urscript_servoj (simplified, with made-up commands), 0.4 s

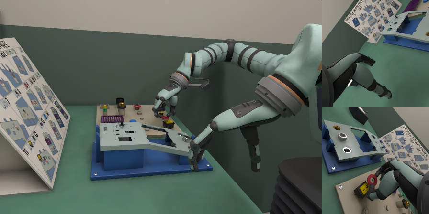R joints 84 96 -66 124 88 -47 41, 545 -248 41, 12 4 -99, 85 52 12, 15, tips 14 18 90, 15 54 91, 5 37 58. L joints 120 76 -83 132 97 -87 105, 503 132 104, 0 0 -100, -99 15 0, 81, tips 13 10 103, 17 -88 105, 3 -88 105. Torso joints 103. Base. Camera 661 447 294, -15 -94 -29, -99 13 7
right: servoj([1.4719, 1.6765, -1.1510, 2.1724, 1.5307, -0.8170, 0.7186])
right: rq_move(209)
right: set_thumb([0.014, 0.018, 0.090])
right: set_index([0.015, 0.054, 0.091])
right: set_middle([0.005, 0.037, 0.058])
left: servoj([2.0982, 1.3299, -1.4421, 2.3060, 1.7016, -1.5153, 1.8371])
left: rq_move(0)
left: set_thumb([0.013, 0.010, 0.103])
left: set_index([0.017, -0.088, 0.105])
left: set_middle([0.003, -0.088, 0.105])
set_torso([0.103])
set_base([0.000, 0.000, 0.0000])

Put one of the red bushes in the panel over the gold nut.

right: servoj([1.6170, 1.4033, -1.1823, 2.4035, 1.2220, -1.3889, 1.7288])
right: rq_move(214)
right: set_thumb([0.013, 0.019, 0.091])
right: set_index([0.015, 0.052, 0.091])
right: set_middle([0.005, 0.037, 0.057])
left: servoj([2.1023, 1.3324, -1.4403, 2.3072, 1.7057, -1.5169, 1.8367])
set_torso([0.102])
